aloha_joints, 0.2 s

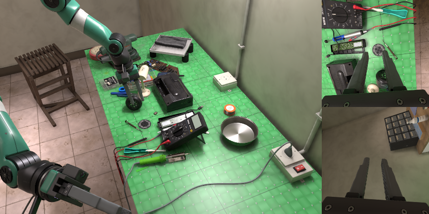R joints 31 3 60 -35 40 -38, 449 -362 483, 98 -15 13, 17 34 -93, 26. L joints 11 -9 61 7 -40 108, 202 219 177, 23 -3 -97, -81 -56 -17, 30. Torso joints 633. Base. Camera 613 -548 923, -28 68 -68, 94 33 -5
[0.188, -0.159, 1.067, 0.119, -0.693, 1.889, 0.37, 0.537, 0.058, 1.043, -0.611, 0.704, -0.662, 0.32, 0.633, 0.000, 0.000, 0.000]

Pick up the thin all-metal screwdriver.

[0.228, -0.121, 0.987, 0.144, -0.707, 2.257, 0.37, 0.583, 0.003, 1.110, -0.989, 0.932, -0.888, 0.32, 0.633, 0.000, 0.000, 0.000]
